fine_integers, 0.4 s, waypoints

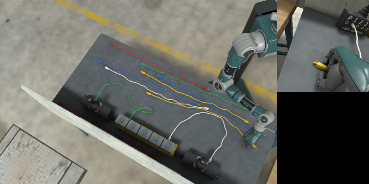R 496 -156 -4, 24 10 -97, 40 -92 1, 13, tips 17 27 106, 17 67 108, 6 43 74, -10 40 66, -21 39 59. Base. Camera 704 -775 1760, -39 1 -92, 23 97 -9
49609,-15638,-417,-30027,-6329,-3991,1269,1719,2720,10599,1725,6663,10781,604,4317,7381,-968,4049,6586,-2097,3930,5912,0,0,0

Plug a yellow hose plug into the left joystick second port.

49584,-15632,-411,-30045,-6307,-4012,500,1766,3263,10646,1825,6162,10783,578,4304,7387,-972,4055,6514,-2153,3939,5863,6,-4,0
